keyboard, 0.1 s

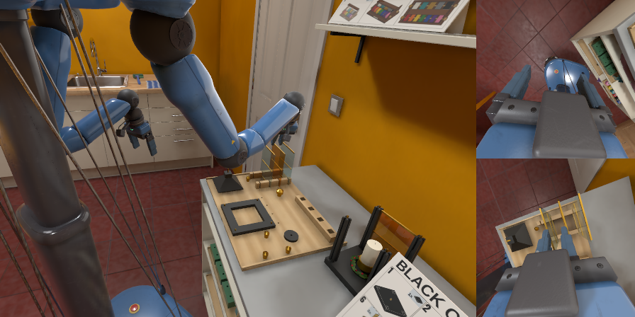R 189 451 990, -9 89 45, 99 2 17, 23. L -360 513 979, 11 98 18, 85 0 -52, 94. Base. Camera 671, 3 48 88, 100 -6 0

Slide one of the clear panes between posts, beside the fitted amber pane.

R> a8 f3 w5 i1 q2
